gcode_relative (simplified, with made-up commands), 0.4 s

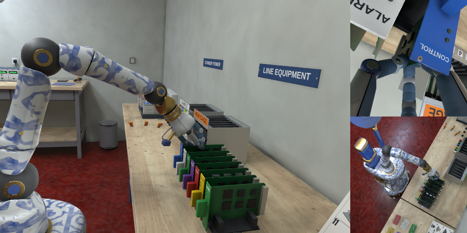R 617 89 117, 66 0 -75, 2 100 2, 0, tips 0 -7 145, 5 4 146, -5 4 145. Base. Camera 313 -689 432, 25 94 -25, 97 -24 5

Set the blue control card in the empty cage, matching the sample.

G91 G1 X-26.5 Y6.5 Z59.6 A0.0 B0.0 C0.0 S53.0
